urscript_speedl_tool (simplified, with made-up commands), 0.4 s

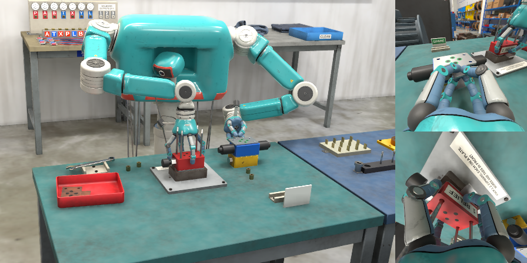R -6 641 1544, 5 99 -16, 92 2 38, 92, tips 0 -53 123, 14 0 123, 0 53 123, -59 0 123. L 174 626 1714, 3 6 -100, -71 -70 -7, 1, tips 0 8 121, 9 0 123, 0 -7 122, -7 0 122. Base. Camera 707, 2 34 94, 100 -5 0

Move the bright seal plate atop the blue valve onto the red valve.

right: speedl(in_tool([-0.017, 0.000, -0.101, -0.02, -0.06, 0.01]), a=5)
right: rq_move(22)
right: set_thumb([0.000, -0.016, 0.001])
right: set_index([0.101, 0.000, 0.001])
right: set_middle([0.000, 0.018, 0.001])
right: set_ring([-0.018, 0.000, 0.001])
left: speedl(in_tool([0.023, 0.023, -0.002, 0.00, 0.00, 0.00]), a=5)
left: rq_move(255)
left: set_thumb([0.000, 0.000, 0.000])
left: set_index([0.000, 0.000, 0.000])
left: set_middle([0.000, 0.000, 0.000])
left: set_ring([0.000, 0.000, 0.000])
set_base([0.000, 0.000, 0.000])
